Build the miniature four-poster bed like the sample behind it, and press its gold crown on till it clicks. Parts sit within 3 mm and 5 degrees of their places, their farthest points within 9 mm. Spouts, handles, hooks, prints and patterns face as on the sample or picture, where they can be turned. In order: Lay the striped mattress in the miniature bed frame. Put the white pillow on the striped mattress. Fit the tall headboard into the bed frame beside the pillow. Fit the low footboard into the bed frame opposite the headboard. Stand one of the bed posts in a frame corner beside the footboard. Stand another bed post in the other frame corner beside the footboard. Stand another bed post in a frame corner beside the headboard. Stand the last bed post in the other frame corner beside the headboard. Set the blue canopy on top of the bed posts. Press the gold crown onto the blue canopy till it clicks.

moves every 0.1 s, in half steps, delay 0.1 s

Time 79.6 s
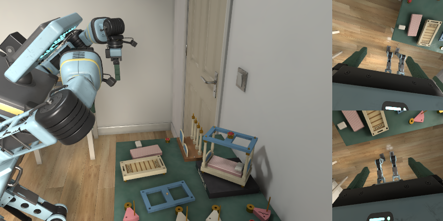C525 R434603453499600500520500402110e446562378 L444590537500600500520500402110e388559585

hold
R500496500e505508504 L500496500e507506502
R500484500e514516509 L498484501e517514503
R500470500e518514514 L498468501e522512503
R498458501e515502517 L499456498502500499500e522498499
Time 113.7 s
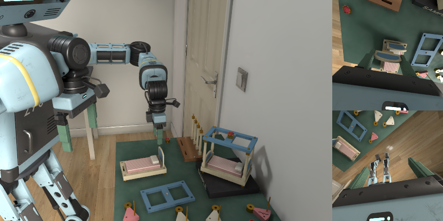C525 R447584393500600500477500403110e405547330 L486641479500600500524500403067e469567552

L405516448500496500500
L408516448500494500500
L409526450498494501500
L421540456498496501500
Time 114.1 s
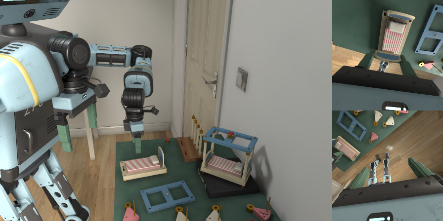C525 R447584393500600500477500403110e405547330 L465645468500600500528500404067e471571543

L438552466
L462552478500498500500
L484542492
L496524498
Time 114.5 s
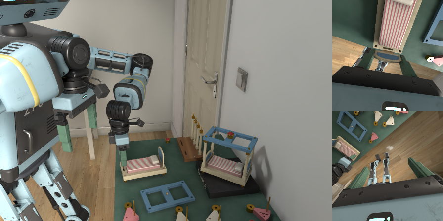C525 R447584393500600500477500403110e405547330 L456654463500600500529500404067e471578536

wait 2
L500500500
L500502500
L500508500
L499514498
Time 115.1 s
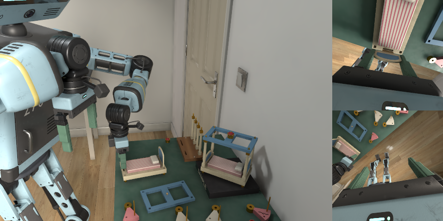C525 R447584393500600500477500403110e405547330 L456656463500600500529500404067e471580535

L500514500
L502512499
L502510499
L500510500
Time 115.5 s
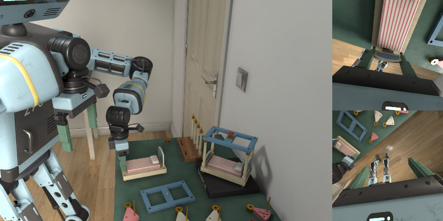C525 R447584393500600500477500403110e405547330 L456659462500600500529500404067e471582535

hold
hold
hold
L500508500
L500516500
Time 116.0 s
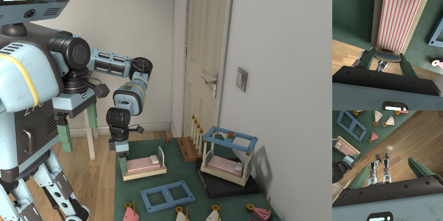C525 R447584393500600500477500403110e405547330 L456660462500600500529500404067e471582535

L500520500
L500520500
L500520500
L498526501
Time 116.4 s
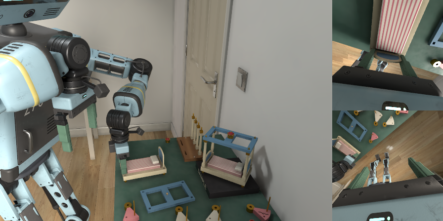C525 R447584393500600500477500403110e405547330 L456662462500600500529500404067e470583535

L498528501
hold
hold
hold
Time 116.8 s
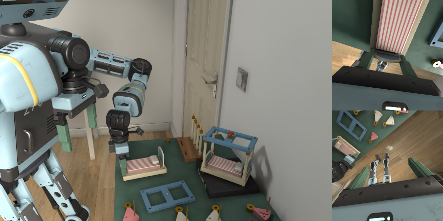C525 R446585393500600500477500403110e405548330 L456662462500600500529500404067e470583534

L500516503
L498506501501500502510
L498502501
hold
hold
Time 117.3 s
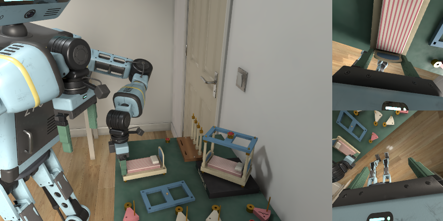C525 R447585393500600500477500403110e405547330 L456663462500600500529500404077e470584534

L500496500
L500482500
L503466500e505474504
L507452502e508466507
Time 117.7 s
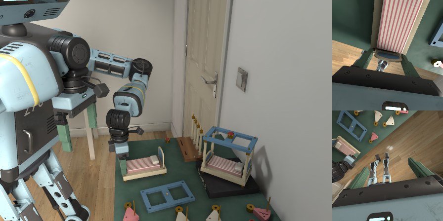C525 R447584393500600500477500403110e405547330 L456660462500600500529500404077e471581535

L515444507500498500460e506464515
L537446517498490501460
L563450526498482501460
L571462530501474502467
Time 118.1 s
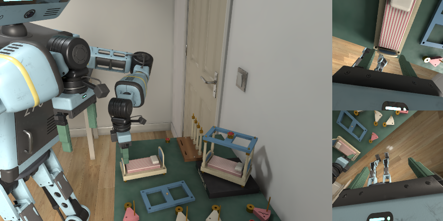C525 R447584393500600500477500403110e405547330 L462648465500600499534499406053e471573541

L569472526501466502500
L566478526500464500500
L566478526500464500500
L564478527500462500500
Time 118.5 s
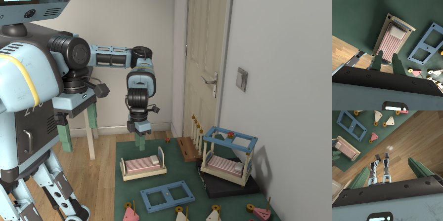C525 R447584393500600500477500403110e405547330 L477642471499600500556500417027e470570547

L563478526500462500500
L563478526502464499500
L565478524502464499500
L566478526500464500500
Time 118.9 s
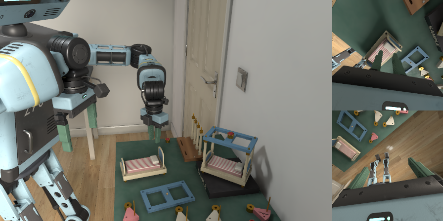C525 R447584393500600500477500403110e405547330 L492637476500600500577500436027e470568549

L564478527500464500500
L564478527499464498500e502484499
L563478526499464498500
L565478524500462500500
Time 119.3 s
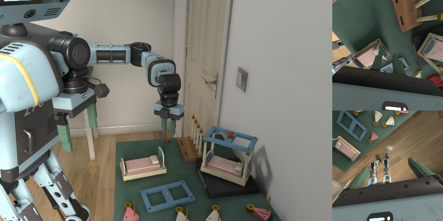C525 R447584393500600500477500403110e405547330 L506632482500600500592500460027e470565549

L565478524500462500500
L563478526502464499500
L563480526502464499500
L566482526500464500500
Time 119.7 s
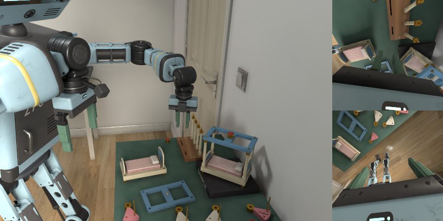C525 R447584393500600500477500403110e405547330 L520627488500600500599500487027e471563545

L566488526500464500500
L563506526500470500500
L555524521500478500500
L535536514502488499500
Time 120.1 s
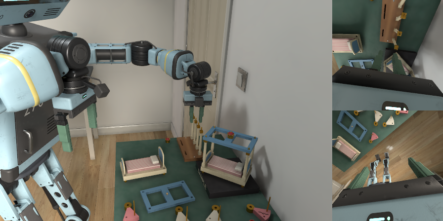C525 R447584393500600500477500403110e405547330 L534627493499600500599501512027e473565537

L518536507500494497500
L507524502
hold
hold
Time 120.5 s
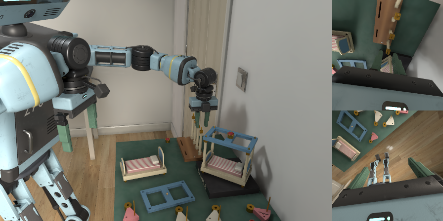C525 R447584393500600500477500403110e405547330 L538632495500600500599500517027e473567535

hold
L500510503
L501522502
L501530502
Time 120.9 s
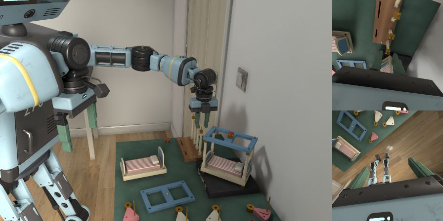C525 R447584393500600500477500403110e405547330 L538635495500600500599500517027e473568535

L500532500
L500528500
L500520500
L500510500
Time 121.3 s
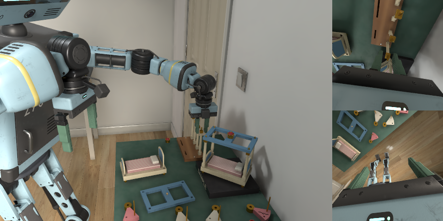C525 R447584393500600500477500403110e405547330 L538640495500600500599500516027e473571534

hold
hold
L500500500500500500479
hold
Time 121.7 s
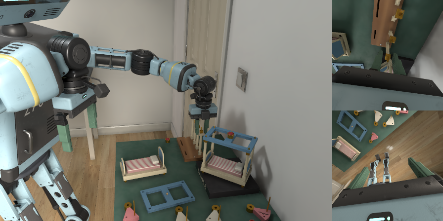C525 R447584393500600500477500403110e405547330 L538641495500600500599500516018e473572533

hold
hold
L500494500
L500482500
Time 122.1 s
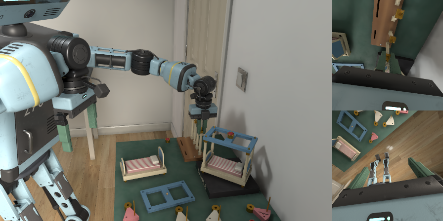C525 R447584393500600500477500403110e405547330 L538640495500600500599500516011e473571534

L499468498
L495460496
L483460480
L464466457
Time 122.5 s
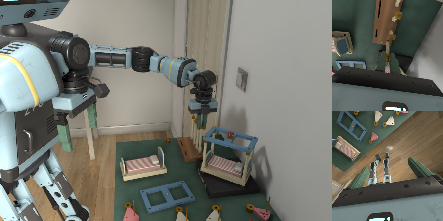C525 R447584393500600500477500403110e405547330 L537632493500600500599500517011e473567536

L447476437501498502500
L439484426501496502500
L431492422500496500500
L426494423500496500500
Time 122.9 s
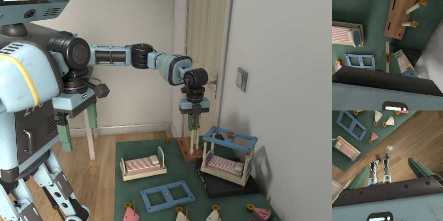C525 R447584393500600500477500403110e405547330 L523629478500600501598500519011e473565536

L422494431498494501500e502488489
L417494437498494501500
L411494443500496500500
L406498452501496502500
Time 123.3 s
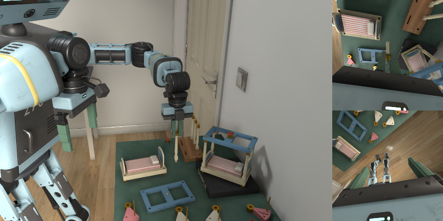C525 R447584393500600500477500403110e405547330 L505627464500600500597500522011e473563534

L404496461500494500500
L400494469498494501500
L398494473498494501500
L398496476501494502500
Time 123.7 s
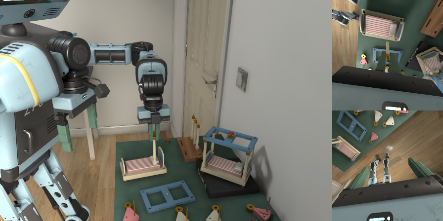C525 R447584393500600500477500403110e405547330 L483626456500600500596500527011e473563533

L400500479501496502500
L406506480500496500500
L424514484
L450522489
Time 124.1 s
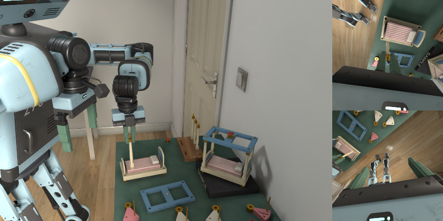C525 R447584393500600500477500403110e405547330 L463627452501600500596499529011e474564528

L475522493e502506489
hold
hold
L500498500
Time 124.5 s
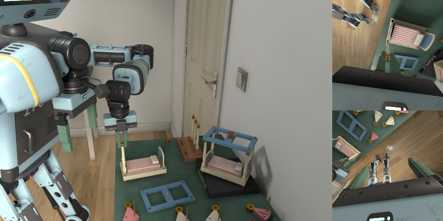C525 R447584393500600500477500403110e405547330 L460630451500600500596500529011e474564527

hold
L500506503
L502514506500500503500
L502516506
L501512504
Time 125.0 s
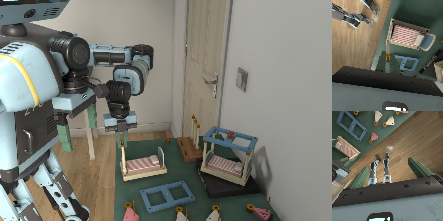C525 R447584393500600500477500403110e405547330 L460632452499600500596501529011e474566528

L500510500
L500510500
L500508500
hold
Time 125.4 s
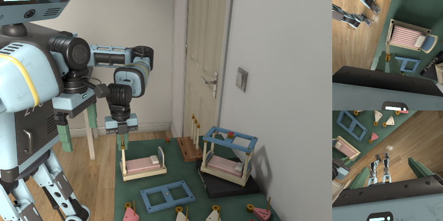C525 R447584393500600500477500403110e405547330 L460634452499600500596501529011e474567528

hold
L500502500
hold
L500506500
L500512500
L500518500
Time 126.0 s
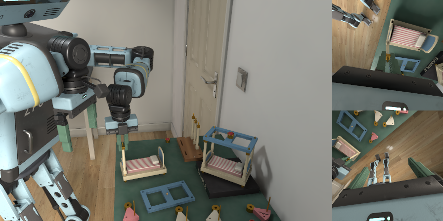C525 R447584393500600500477500403110e405547330 L460635452499600500596501529011e474567528

L500522500
L500524500
L500524500
L500526503
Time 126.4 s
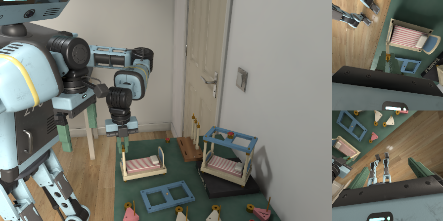C525 R446584393500600500477500403110e405547330 L460636452499600500596501529011e474568527

hold
hold
hold
hold
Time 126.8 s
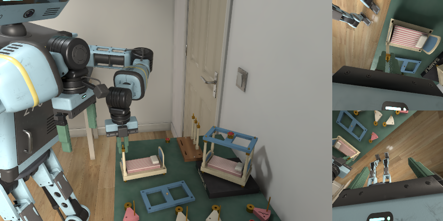C525 R446585393500600500477500403110e405548330 L460636452499600500596501529011e474569528

L501514502
L500504503501500502513
L498502501
hold
L500498500
